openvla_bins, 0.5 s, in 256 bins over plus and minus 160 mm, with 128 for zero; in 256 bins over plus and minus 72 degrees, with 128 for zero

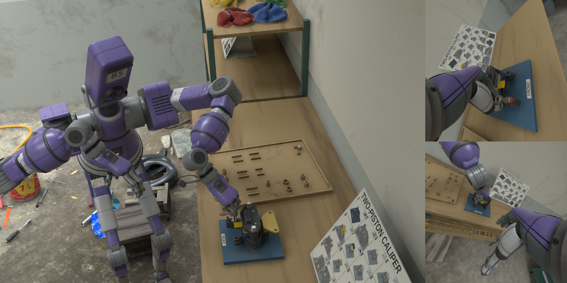R -274 140 1499, 8 83 55, 94 11 -31, 96, tips 15 -12 123, 21 106 124, 4 106 125, -13 107 122. L 64 235 1614, 34 66 68, -63 -37 68, 7, tips 15 -31 124, 15 -61 125, 7 -45 63, -10 -43 56. Base. Camera 2014, -7 -83 -55

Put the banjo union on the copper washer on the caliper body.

128 128 128 128 128 128 255 128 128 128 128 128 128 128 128 128 128 128 128 128 132 130 128 128 128 0 128 128 128 128 128 128 128 128 128 128 128 128 128 128 128
